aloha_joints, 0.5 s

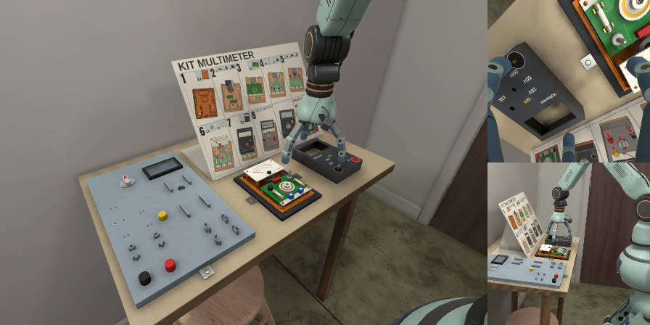R joints 20 36 104 4 33 -55, 452 -171 55, 0 0 -100, 86 52 0, 142, tips 0 -79 147, 68 39 146, -68 40 146. Torso joints 290. Camera 33 255 399, 73 -40 -55, -49 -87 -1
[0.349, 0.623, 1.820, 0.077, 0.583, -0.956, 1.00, 0.000, -0.079, 0.147, 0.068, 0.039, 0.146, -0.068, 0.040, 0.146, 0.290]

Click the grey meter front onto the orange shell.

[0.471, 0.679, 1.741, 0.088, 0.616, -0.746, 1.00, 0.000, -0.079, 0.147, 0.068, 0.040, 0.146, -0.068, 0.040, 0.146, 0.290]
